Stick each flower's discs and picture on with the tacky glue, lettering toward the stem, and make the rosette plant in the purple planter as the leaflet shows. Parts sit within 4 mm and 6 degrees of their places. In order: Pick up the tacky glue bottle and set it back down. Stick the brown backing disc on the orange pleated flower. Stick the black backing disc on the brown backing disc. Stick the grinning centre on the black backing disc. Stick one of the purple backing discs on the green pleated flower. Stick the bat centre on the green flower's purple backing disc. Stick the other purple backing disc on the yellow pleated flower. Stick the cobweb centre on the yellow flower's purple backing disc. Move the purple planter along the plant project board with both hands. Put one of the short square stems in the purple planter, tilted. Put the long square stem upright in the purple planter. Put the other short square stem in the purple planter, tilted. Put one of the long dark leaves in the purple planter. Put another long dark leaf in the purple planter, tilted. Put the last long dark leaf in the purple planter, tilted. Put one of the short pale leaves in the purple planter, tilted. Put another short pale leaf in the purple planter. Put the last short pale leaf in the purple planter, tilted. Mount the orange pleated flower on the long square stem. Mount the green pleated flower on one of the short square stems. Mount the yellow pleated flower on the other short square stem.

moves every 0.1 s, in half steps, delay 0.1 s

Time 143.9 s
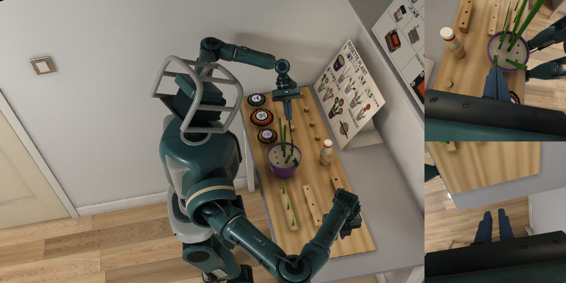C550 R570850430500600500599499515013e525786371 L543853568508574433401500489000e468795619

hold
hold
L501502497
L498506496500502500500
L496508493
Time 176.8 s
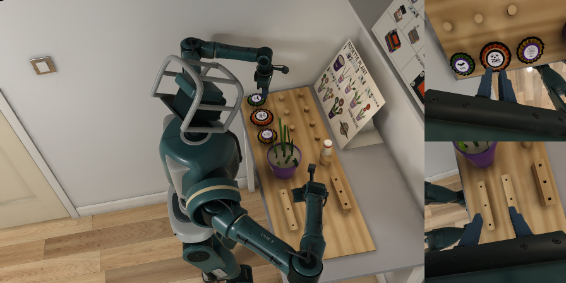C550 R549856474496588547599498512050e532795378 L522856610500600501472500404013e448794619

R553488385459498494500e478472480 Le502502499
R553486385460498496500e483476484
R555484384460498496500e483474484
R553486385462498497500
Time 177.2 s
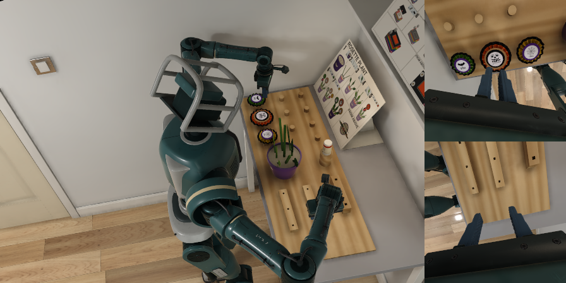C550 R560853450499598522599498513050e528788373 L522856610500600501472501404013e448793619

R549484398468500499500
R539488419475500499500
R525494449484500499500
R510496477
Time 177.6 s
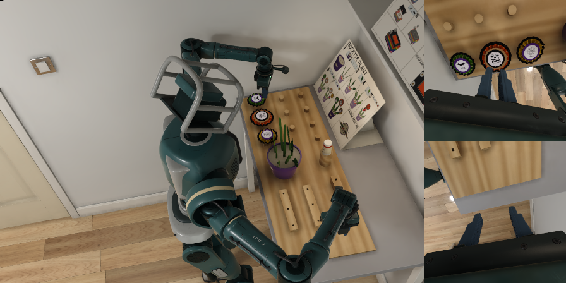C550 R568850432500600502599500514050e525786371 L522856610500600501472501404013e448794619

R503498494
hold
hold
B496501500
B485503500
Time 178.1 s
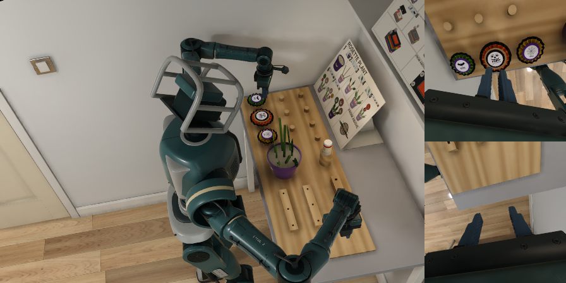C550 R569850430500600500599500514050e525786371 L522856610500600501472501404013e448794619

B470507500
B457510501
B447512501
B441513501
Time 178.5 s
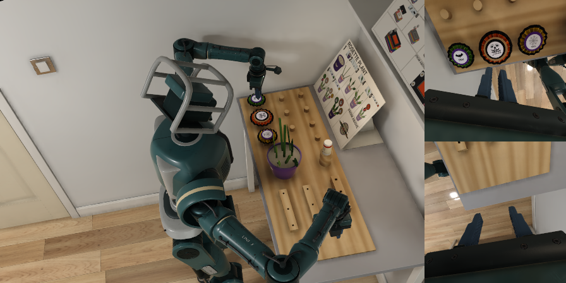C550 R559850431500600500599500514050e514786372 L512856610500600501472500404013e438794620

B439514500
B443513501
B451511501
B463509501
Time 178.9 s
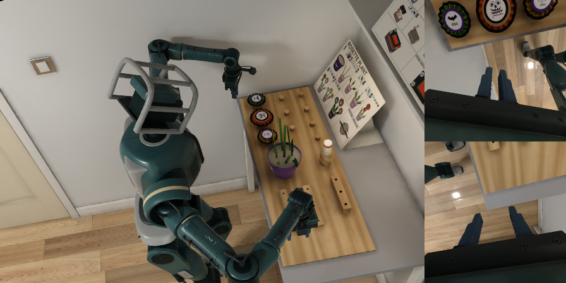C550 R533850433500600500599500514050e489786374 L486856612500600501472501404013e412794622

B476506500
hold
hold
hold
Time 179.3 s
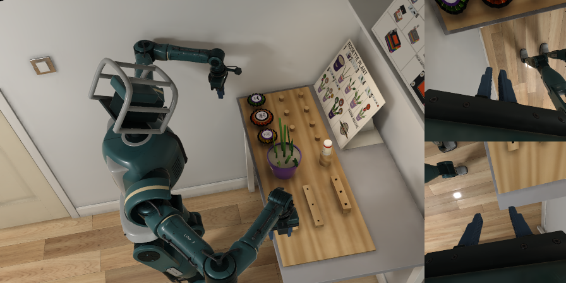C550 R521850434500600500599500515050e478786374 L474856614500600501472501404013e400794623

hold
hold
R498500501
hold
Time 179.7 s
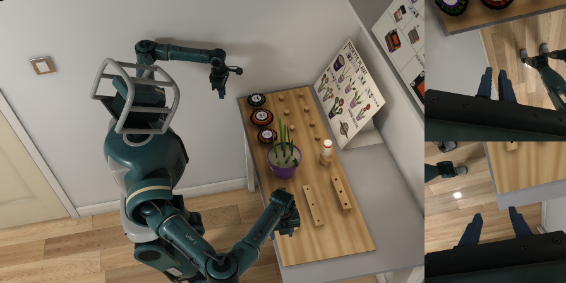C550 R523850434500600500599500515050e478786374 L475856613500600501472501404013e401794623

hold
hold
L512506498499510498500
L527512495496520497540
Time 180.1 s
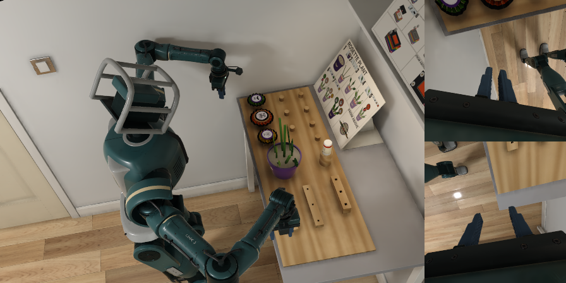C550 R522850434500600500599500515050e478786375 L475856613500600501472501404013e401794623

L541518492496528497540
L549522490496534497540
L553524489495538496540
L553526489495538496540
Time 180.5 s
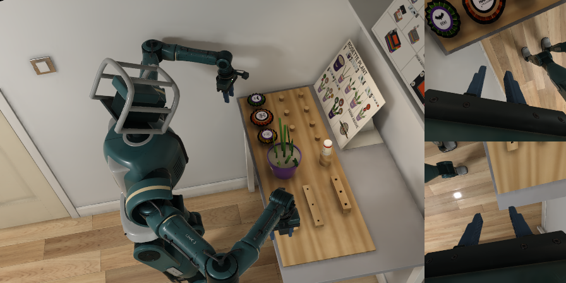C550 R522850434500600500599500515050e478786375 L483860612501600498452499412039e408795623

L551526489495538494540
L551526489495538494540
L554526490495538496540
L555526489497538495540
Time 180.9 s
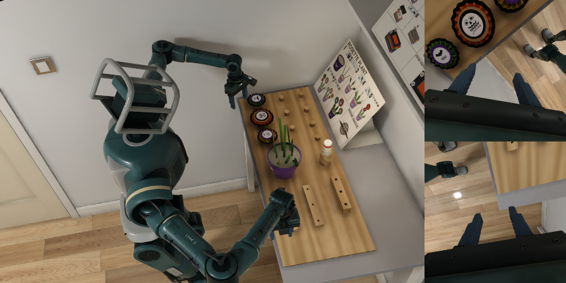C550 R522850434500600500599500515050e478786375 L494866610503600493430497429075e418796623

L554526490495536496500
L554526490495538494500
L555524489495538494500e555508485
L554524488495538496500
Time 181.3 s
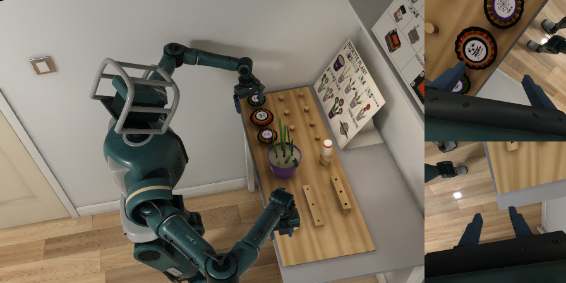C550 R522850434500600500599500515050e478786375 L505871608504599488413498451110e429799620

L554524488497538495500
L548528489497536495500
L537528492497530495500
L525526496498522496500
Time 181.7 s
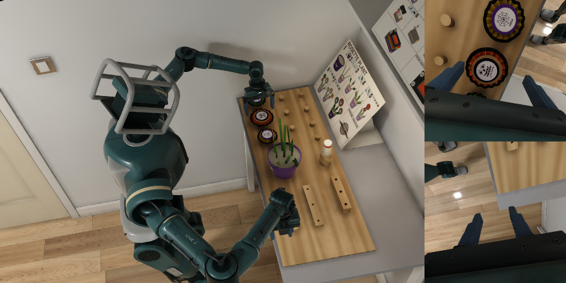C550 R522850434500600500599500515050e478786375 L516877605503599484403499475110e441802616

L512516498499512498500
hold
hold
L498500501
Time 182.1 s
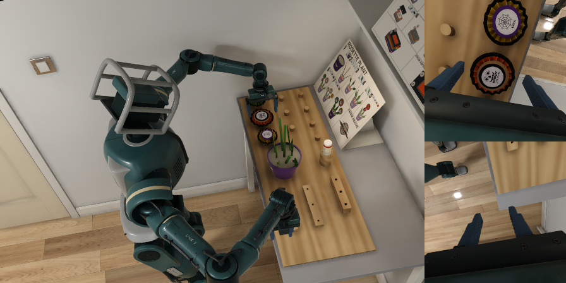C550 R522850434500600500599500515050e478786375 L518879605503599484401500483110e445804614

L500504500
L499518498
L500534496
L500548496
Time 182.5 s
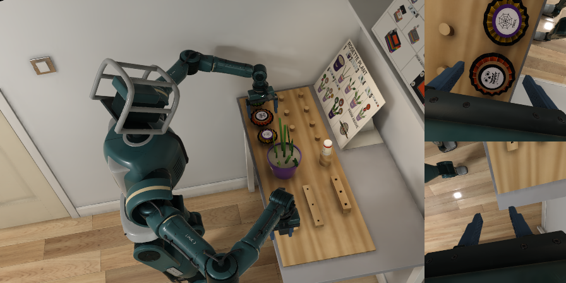C550 R522850434500600500599500515050e478786375 L518882605503599484401500483110e445805614

L501554497
L499548503
L498536505
L500516504
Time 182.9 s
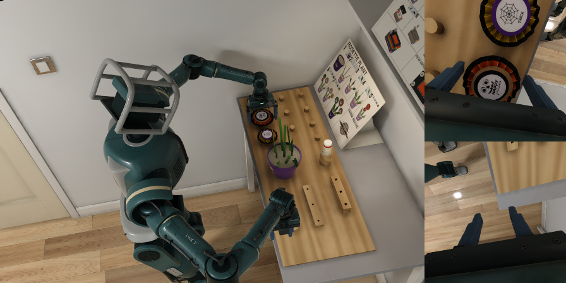C550 R522850434500600500599500515050e478786374 L518892605503599484401500483110e447809612

hold
hold
L500500500500500500490
hold
hold
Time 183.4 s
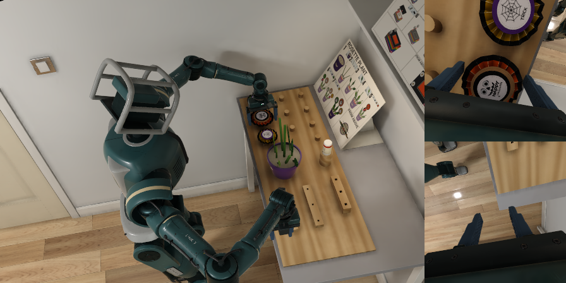C550 R522850434500600500599500515050e478786375 L518893605503599484401500483107e447811611

hold
L500496500
L500476500501500497500
L503452496502500495500e481470515
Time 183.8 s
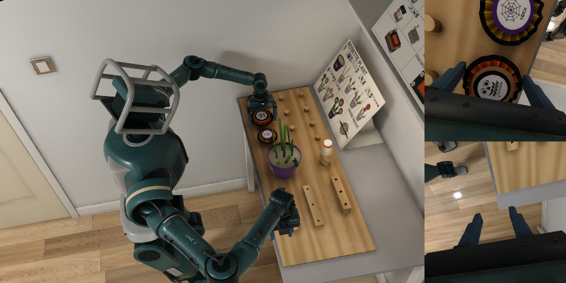C550 R522850434500600500599500515050e478786375 L518892605503599484401500483104e447810611

L502432483502500483500e462458526
L504424464504502473500e444462531
L504422451505504466500e437468530
L508422442506504463500
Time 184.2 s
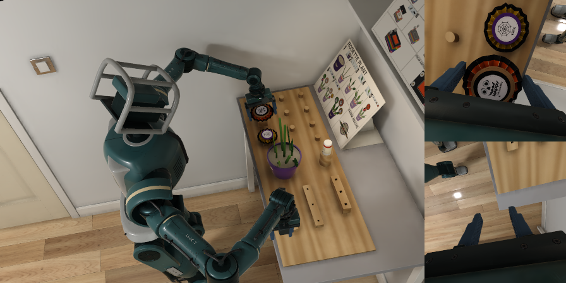C550 R522850434500600500599500515050e478786375 L519878600517598486402515484104e440804616

L508426437504502464500
L510424432504502464500
L511424429504502464500
L511422426505502461500
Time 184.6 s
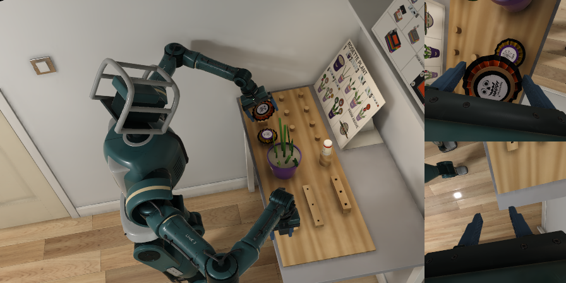C550 R522850434500600500599500515050e478786375 L521863587542590489410541487104e430799620

L513424426505502461500
L517422424505502461500
L519424423504500464500
L519424420504500464500
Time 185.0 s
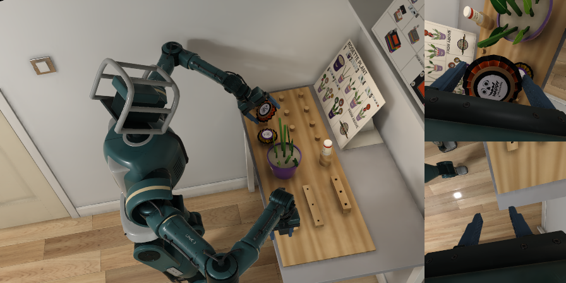C550 R522850434500600500599500515050e478786375 L524847571565576492424564490104e428798621

L520428422504500464500
L523428423503500462500e548498484
L524428425505500461500e558500477
L526430428505500461500
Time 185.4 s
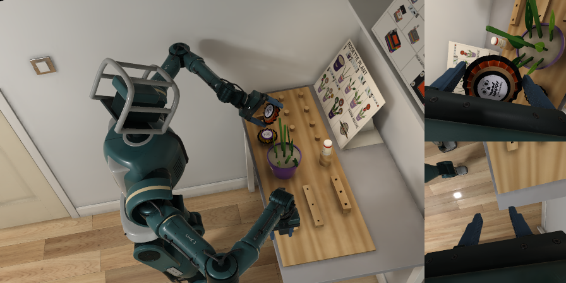C550 R522850434500600500599500515050e478786375 L528831555582556494443582491104e436798618

L525436431503500462500
L526442437503500462500
L523450445503500462500
L520456456505500461500
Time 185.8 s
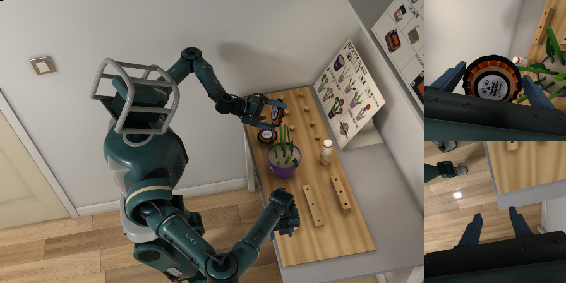C550 R522850434500600500599500515050e478786375 L534818541595532495468594494104e448800612

L516468469506502463500
L512476480504502464500
L507486492503502471500
L503492496504502478500
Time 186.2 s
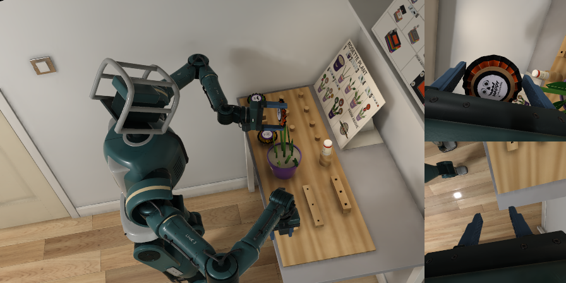C550 R522850434500600500599500515050e478786375 L537812535600507494493600497104e454806608

L500496500
hold
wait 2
L500502500
L502506499499500498500
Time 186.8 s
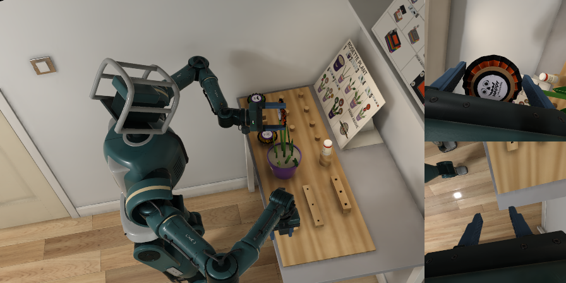C550 R522850434500600500599500515050e478786375 L537811534600500494500600499104e454809607

L504510498
L504512498
L502512499502502499500
L500512500
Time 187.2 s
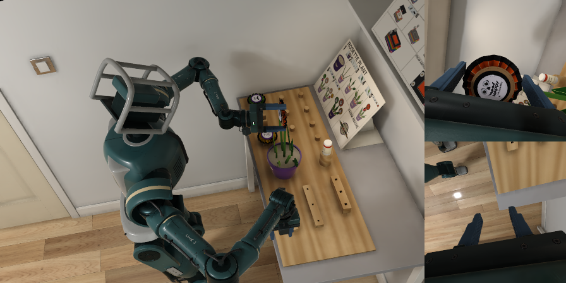C550 R522850434500600500599500515050e478786375 L537813534600499494501600499104e454810607

L500512500500500500500e502498499
L500512500
L500510500
L500510500
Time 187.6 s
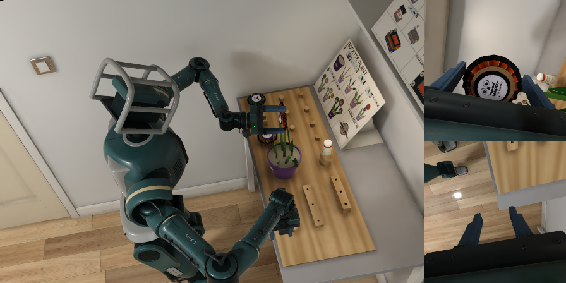C550 R522850434500600500599500515050e478786375 L537815534600499493501600499104e454810607

L501510502
L500512500
L500512500
L500512500
